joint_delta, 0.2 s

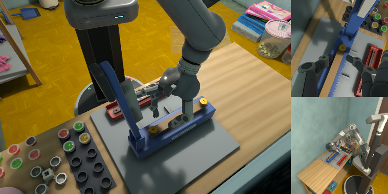R joints 4 45 41 106 -87 71 -160, 596 143 147, 22 -37 -90, -82 -57 3, 39, tips 0 -33 176, 30 125 157, 0 30 178, -30 124 157. Torso joints 798. Base. Camera 893 -7 686, -58 17 -80, 28 96 0

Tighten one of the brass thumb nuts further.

R515498491507495484497501t500499500i500500500m500500500r500500500 B500500500
